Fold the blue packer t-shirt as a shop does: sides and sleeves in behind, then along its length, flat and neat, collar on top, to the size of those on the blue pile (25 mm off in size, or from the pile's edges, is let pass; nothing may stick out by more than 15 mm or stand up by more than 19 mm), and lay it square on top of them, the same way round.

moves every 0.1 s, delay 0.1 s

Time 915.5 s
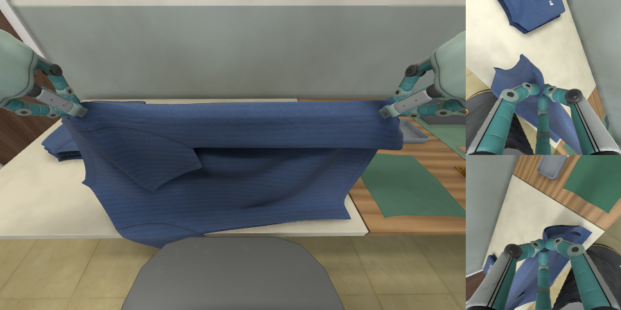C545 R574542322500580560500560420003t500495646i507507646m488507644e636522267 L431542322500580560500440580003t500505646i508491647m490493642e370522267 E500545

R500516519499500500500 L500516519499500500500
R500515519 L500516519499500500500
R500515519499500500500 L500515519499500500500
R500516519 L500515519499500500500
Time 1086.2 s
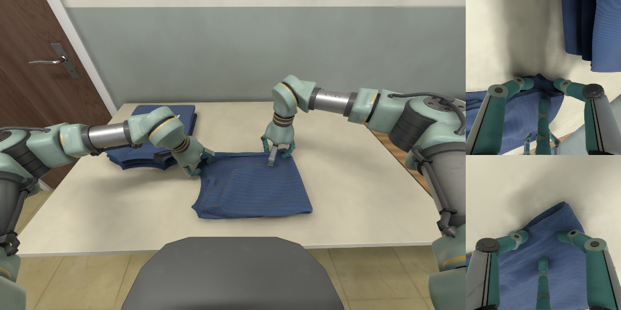C545 R540616362500600500559500420056t500464646i531518647m469518647e593550317 L474616353521591536435485574040t500528646i523486646m475486647e397562307 E500545

hold
Rm501500499
R500496499 L499499498
R500492499 L498495498
R500487499 L496490497i509496503
R500483499i502501500 L494486496
R500480498i501500500m499500501 L494482495i505499501
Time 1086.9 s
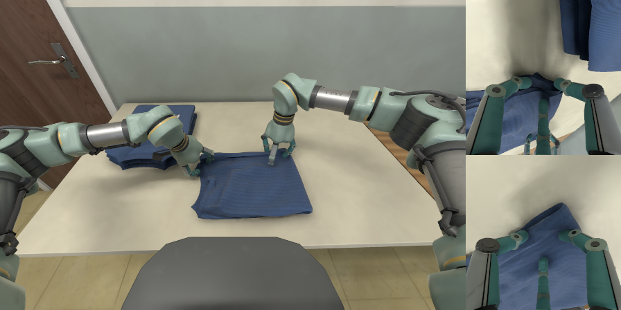C545 R540614362500600500559500420056t500464646i532519647m470518646e593548316 L474614353521591536435485574043t500528646i527483648m475486647e396562306 E500545

R499479497i499499500 L495481494499501499500i498502499
R498482495500501500500i498499500 L498482492497502499500i494503498
R496484492 L500485490494502500500i493503498
R494486485500502500500 L502486488492503500500
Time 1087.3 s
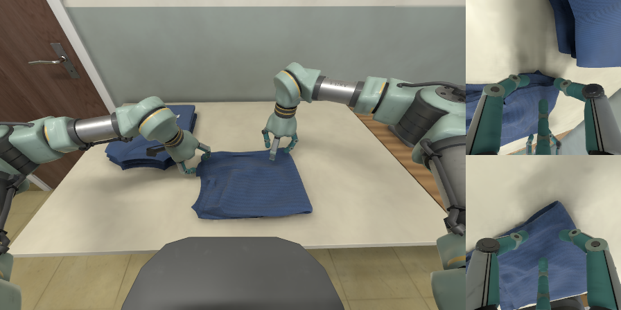C545 R539607361500600500559500419057t500464646i532518647m468518647e593543316 L472608351522592534436488576043t500528646i528484648m475486647e394557305 E500545

R492486480500502500500 L503487486491503500500
R489487475500502500500 L504488484491503500500
R487489472500502500500 L505489482491503500500
R486491469 L505491480491503500500
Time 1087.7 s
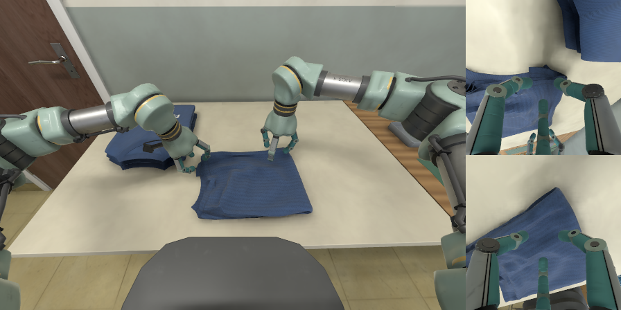C545 R537603356500600500557500418056t500464646i532518647m469518647e594541315 L473604346523594524438495578041t500528646i525486647m475486647e395555306 E500545

R487492469500502500500 L506492479491503500500
R487494469 L506493479492503500500
R488495470500502500500 L507493479492503500500
R489498471 L507495479492503499500
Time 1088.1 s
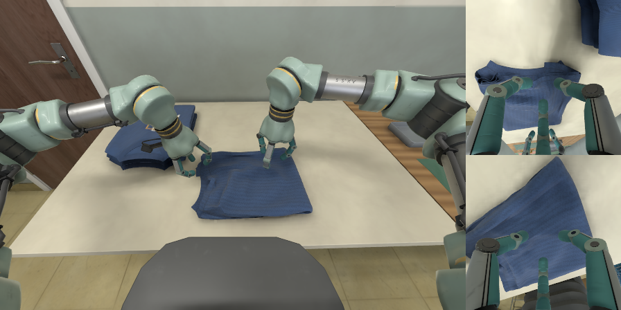C545 R532601345500600501556500417056t500464646i532518647m469518647e595540314 L475602339523596513441503581041t500528646i525486647m475486647e396553307 E500545

R490500473 L508496479491503499500
R490502474 L508499479
R490503474 L510502479
R491505473 L511505478
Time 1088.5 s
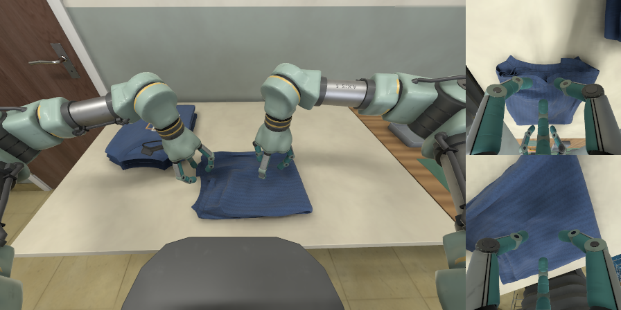C545 R528601336500600501555500416056t500464646i532518647m468518647e595541315 L477601332525597503444512582041t500528646i525486647m475486647e397553308 E500545

R491507473 L513507478
R492509474 L514509479
R492510476 L515511480
R493510479 L513511482
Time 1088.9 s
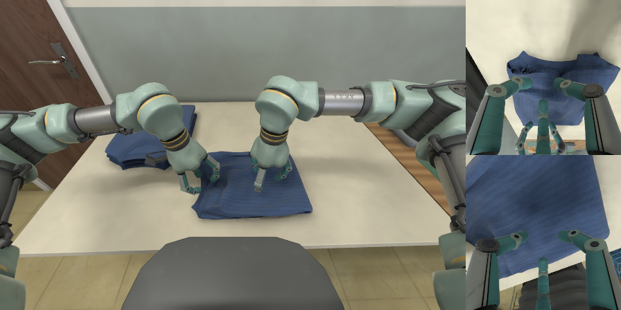C545 R525603327500600501555500416056t500464646i532518647m468518647e594543316 L482603325525597503444512582041t500528646i525486647m475486647e399555309 E500545

R494508482 L511509485
R496506486 L509507488
R498504489 L507505491
R499503493 L504503494
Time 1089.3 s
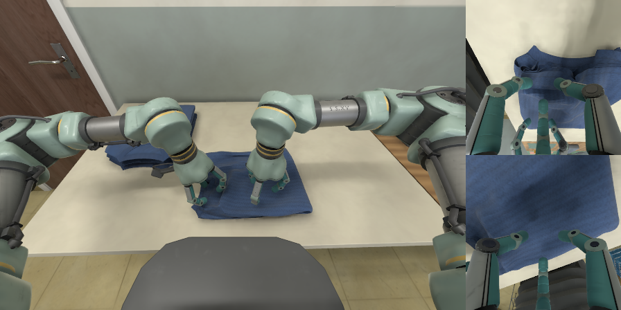C545 R522607320500600500555500416056t500464646i532518647m469518647e592546316 L486607319524597503444512582041t500528646i525486647m475486647e402558311 E500545

hold
hold
hold
hold
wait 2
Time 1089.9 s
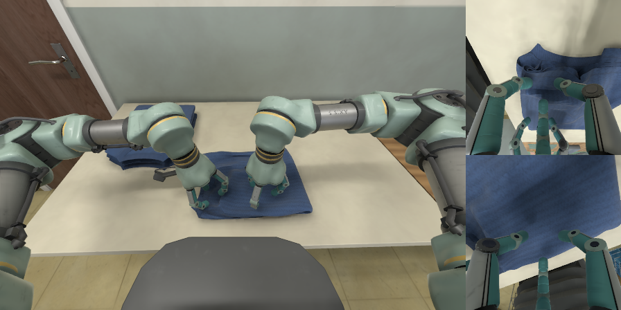C545 R522608319500600500555500416056t500464646i532518647m469518647e592547317 L487608318525597502444512582041t500528646i525486647m475486647e403559311 E500545

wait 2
R500500499 L499500500
R500501499 L499502500
R500503499 L499504501
R500505500 L500505501
R500506500 L499506502
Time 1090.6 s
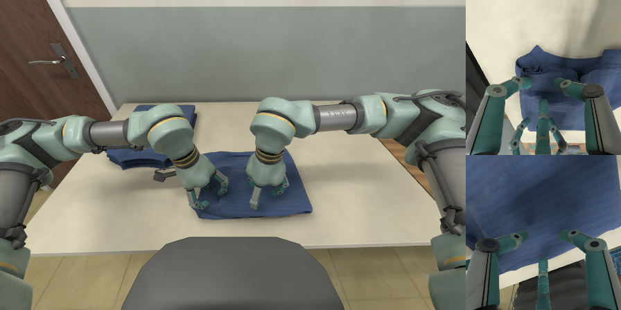C545 R522609319500600500555500416056t500464646i532518647m469518647e592547317 L486609318525597502444512582041t500528646i525486647m475486647e403560311 E500545

R500506500 L499506502
R500505499 L499506502
R500505499 L500506502500500501500
R500505499 L500505501
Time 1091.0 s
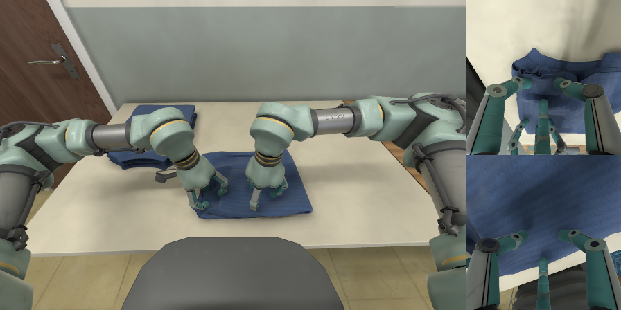C545 R522611319500600500555500416056t500464646i532518647m469518647e592549317 L486612320524597502444512582041t500528646i525486647m475486647e402561311 E500545

R500504499500499500500 L500504501
hold
hold
hold
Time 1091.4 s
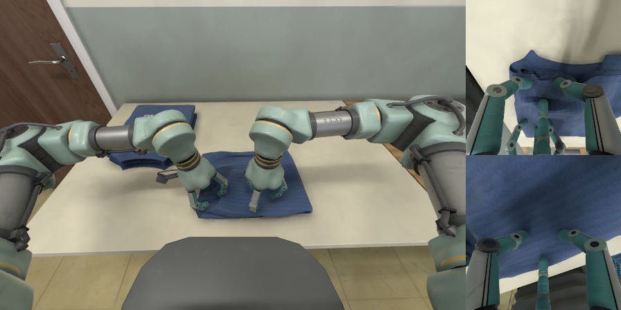C545 R522613319500600500555500417056t500464646i532518647m469518647e592550317 L486614320524597502444512582041t500528646i525485647m475486647e403562311 E500545

L500499499
L500500499
L501501499
L501502499
L501503499
L501503499i499501500
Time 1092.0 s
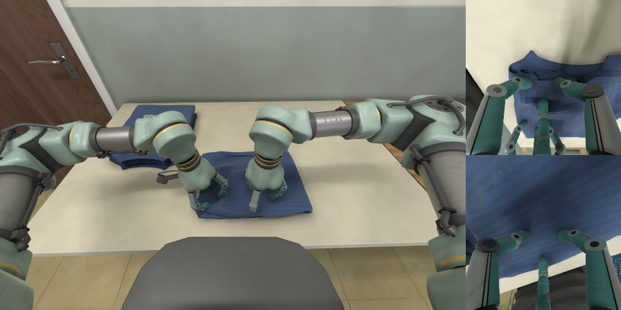C545 R522613319500600500555500417056t500464646i532518647m469518647e592550317 L486614320524597502444512582041t500528646i525485647m475486647e403562311 E500545

L501502499
L501502499
L501502499
L501502499
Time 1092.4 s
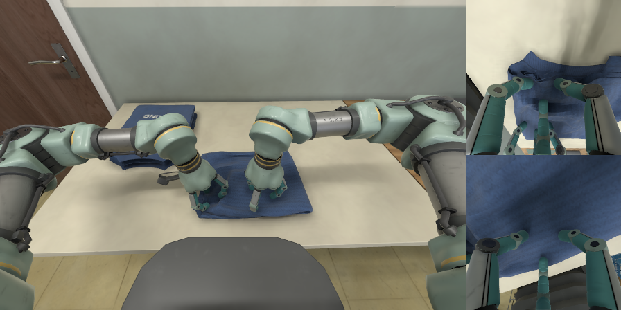C545 R522613319500600500555500417056t500464646i532518647m469518647e592550317 L486616320524597502444512582040t500528646i524486647m475486647e403563311 E500545

hold
hold
Li501500500
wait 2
R501499499 L501500499
R501501499 L501501499t500500501i501499501
R502502499
R503504499500501500500 Li502499501
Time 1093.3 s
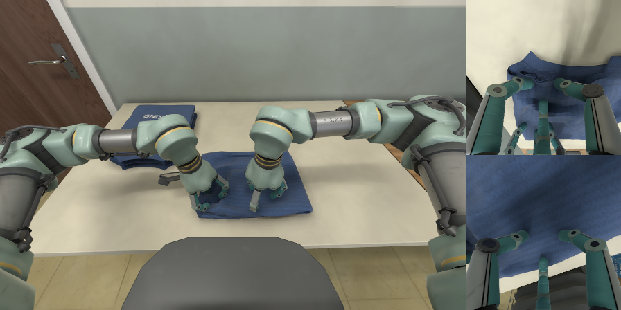C545 R522613319500600500555500417056t500464646i532518647m468518647e592550317 L486616320524597502444512582040t500528646i524486646m475486647e403564311 E500545

R503504499 L501501499
R503505499 L501502499
R503504499
R503501500
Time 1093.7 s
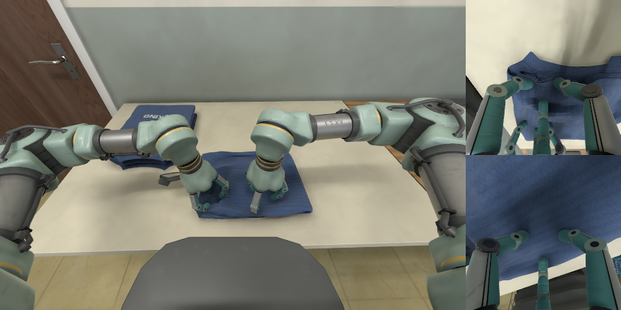C545 R523614319500600500555500416056t500464646i532518647m468518647e593551317 L487616320524597502444512582040t500528647i524486646m475486647e403564311 E500545

R504499500
R505498500
R507499499 Lt500500499i503499502
R509500499m501501500
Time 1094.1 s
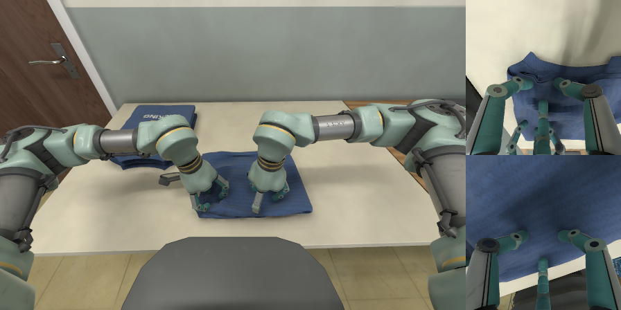C545 R524615319500600500555500416056t500464646i531518647m468518647e594551316 L487616320524597502444512582040t500528647i524486646m475486647e404564311 E500545

R511500500 Li503498502
R512500500
R513499500
R513500499
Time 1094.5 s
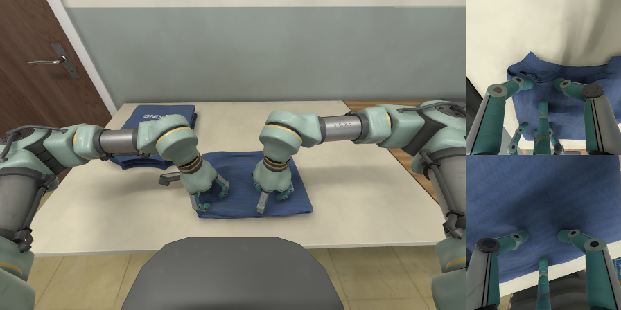C545 R528615319500600500554500416056t500464646i531518647m469518647e597551315 L487616320524597502444512582040t500528646i524486646m475486647e403564311 E500545

R513500499
R512500499 Lt500500501
R512499500
R512499500 Li504498502
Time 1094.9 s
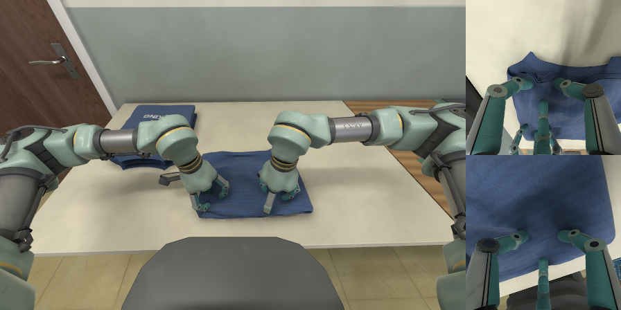C545 R533615319500600500555500416056t500464646i531518647m469518647e603551312 L487616320524597502444512582040t500528646i524486646m475486647e403564311 E500545

R513500500
R513500500m500499500
R512499500
R512499500
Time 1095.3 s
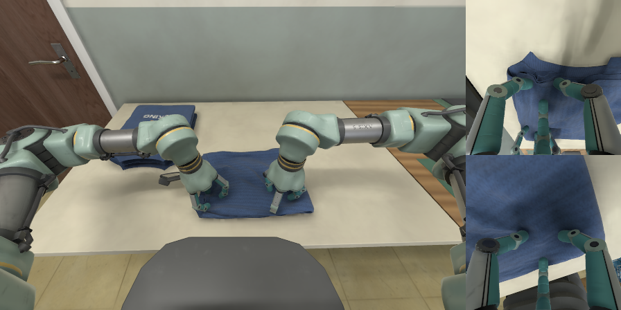C545 R536616320500600500555500416056t500464646i531518647m468518647e606551310 L487616320524597502444512582040t500528647i524486646m475486647e403564311 E500545

R512500499m501501500 Lt500501500
R512500499 Li505499502
R512500499
R511499500
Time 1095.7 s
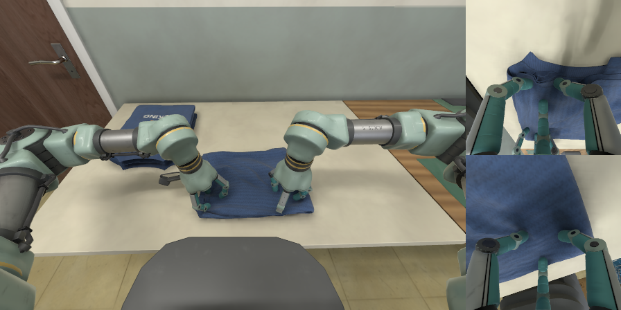C545 R541616320500600500555500416056t500464646i531518647m468518647e610551307 L487616320524597502444512582040t500528647i524486646m475486647e403564311 E500545

R509500500
R506500500t500501501
R504500499
R503499499m501501499
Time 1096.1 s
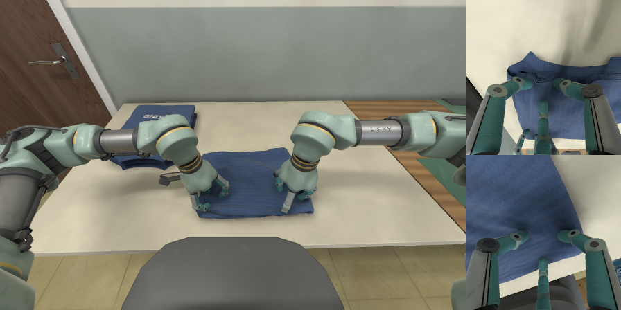C545 R544616320500600500555500416056t500464647i531518647m469518647e612551306 L487616320524597502444512582040t500528647i524486647m475486647e403564311 E500545

Ri501501500
hold
Rt500500499 Li505498502
hold
Rt500499499i502502500m499501501 Lt500502500i507497502m499500500
R500497499t500494500i507504500m495503501 L500498499t500511499i515493501m492495499
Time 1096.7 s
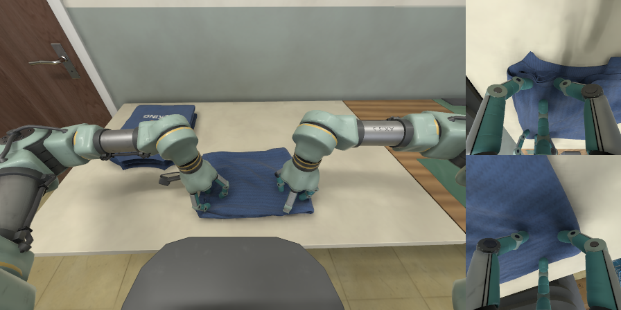C545 R545616320500600500555500416055t500464647i530518647m469518646e613551305 L487616320524597502444512582040t500528647i524486647m475486647e403564311 E500545

R500493499t500493500i508505500m494504501 L500494499t500522499i525487500m485491500
R500487499t500493500i508504500m494504501 L500488499t500533498i535481498m479488500
R500483499t500497500i503502500m496502500 L499483498t500529499i540478494m476486500
R499479499500501500500t500501500i499499500m499500500 L499478498500501500500t500524500i541477489m475486499
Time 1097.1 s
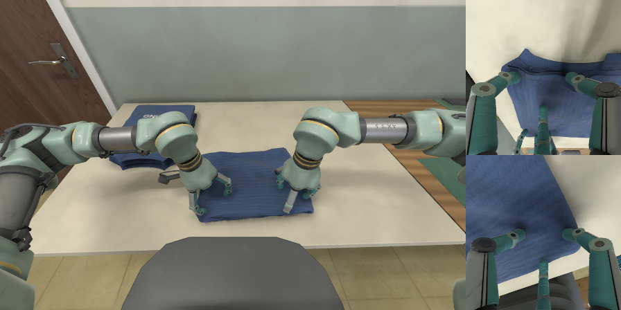C545 R545613320500600500555500416070t500457646i538522646m463522647e613549305 L487614320524597502444512582089t500555646i548473647m459476647e403563311 E500545

R499476499i497498500m504497499 L499475499500502502500t500521501i530483492m476486500
R497472499500504500500t500508499i490494499m511493498 L497473500500505505500t500516501i508495501m482490500
R496470499500508500500t500501500i499499500m501499500 L496473501500509508500t500508501i494503507m489494500
R493470499500511500500t500499500 L492474502501511510500t500503500i489505507m496498499
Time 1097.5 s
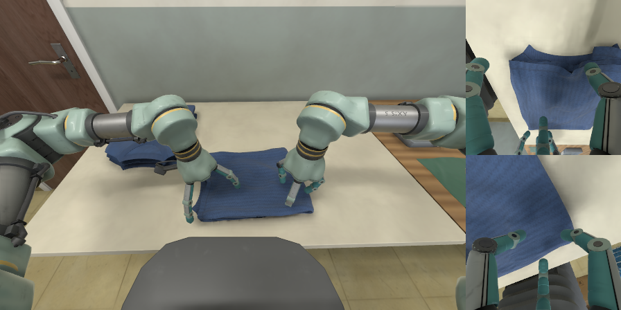C545 R544605320500600500552500415059t500462646i533519646m468518646e613545304 L486605320520598501446510584142t500580647i580454641m432460647e404557312 E500545

R491471499500511500500 L489475503501512511500t500501500
R489476499499511500500 L486477504501512511500i496502502
R488480499500512500500 L485479505500512511500
R488485499500515500500 L485482504500514509500
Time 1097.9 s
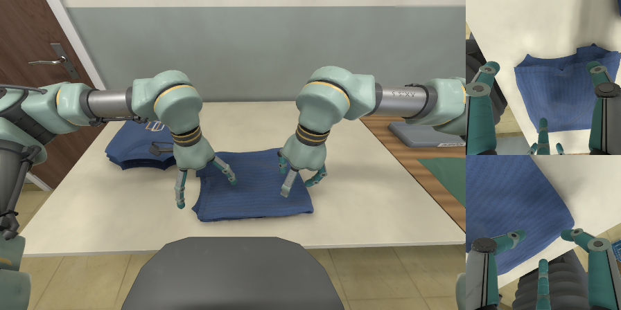C545 R541595320500600500540500408065t500459646i535520646m465520647e610539305 L482597322508600500459503591142t500582647i571459646m430459646e408545313 E500545

R488489499500518500500 L485484504501517506500
R487491499500520500500 L485485504501520503500
R486493499500521500500 L485485505500521501500
R485493499500521500500 L484486505500522500500
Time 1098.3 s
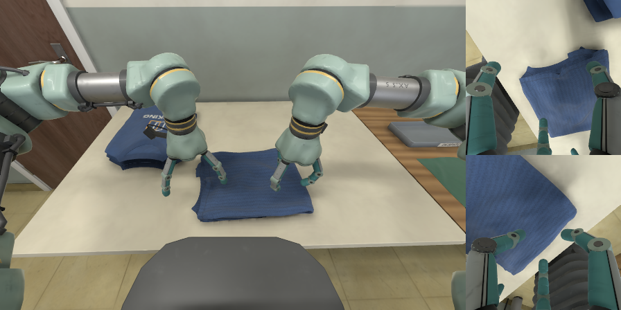C545 R537592320500600500519500402066t500459646i536520646m465520647e606538308 L476592324500600500479500598142t500582647i571459647m430459646e407536312 E500545

R485494498500521500500 L484486505500522500500
R485494498500521500500 L483487505500522500500
R484494498500521500500 L484487505500521500500
R483495498500521500500 L483487506500521500500
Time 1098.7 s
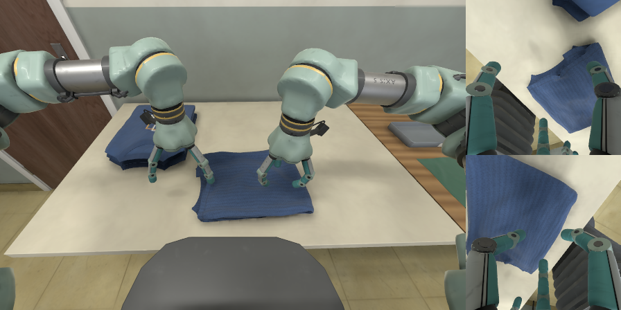C545 R532590320500600500492500400066t500459646i536520646m465520647e601538311 L470587326501600499506501600142t500582647i571459647m430459646e403532308 E500545

R482495498500521500500 L483488506500522500500
R482496498500521500500 L482489506500522500500
R481496498500521500500 L482490506500522500500
R481496498500521500500 L481491507501521500500
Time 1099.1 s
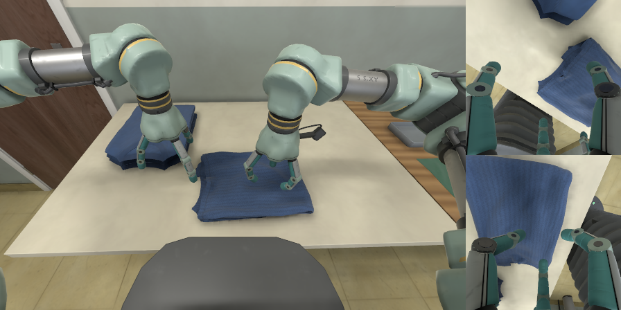C545 R524588319500600500464500407066t500459646i536520646m465520647e594539315 L464583329501600499535500594142t500582647i571459647m430459646e398528303 E500545

R480497498500521500500 L481492506500521500500
R481497498500520500500 L482493506500520500500
R482498497500518500500 L483495506500519501500
R484498498501515500500 L485496506501516501500
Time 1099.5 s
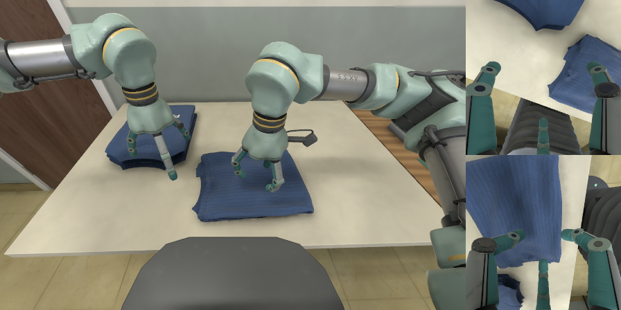C545 R518588319500600500444500417066t500459646i536520646m465520647e588540317 L458581331501600499555500584142t500582647i571459647m430459646e395526301 E500545

R486499498501513500500 L487497505501514500500
R489498498500510501500 L490498503500511500500
R492499498500508501500 L493499502500508500500
R495499499500505500500 L496498501500505500500
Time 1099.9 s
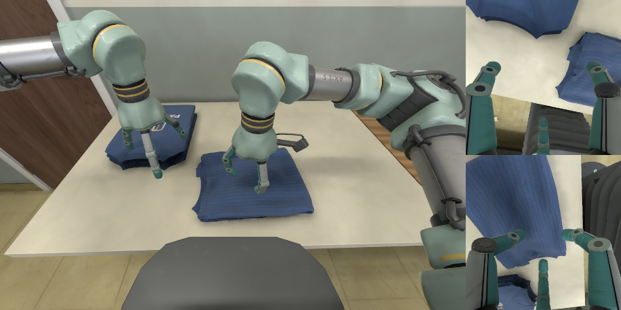C545 R513588318500600500432500427066t500459646i536520646m465520647e583540319 L453581333501600499568500573142t500582647i571459647m430459646e392525298 E500545

hold
R500499499500501500500
hold
hold
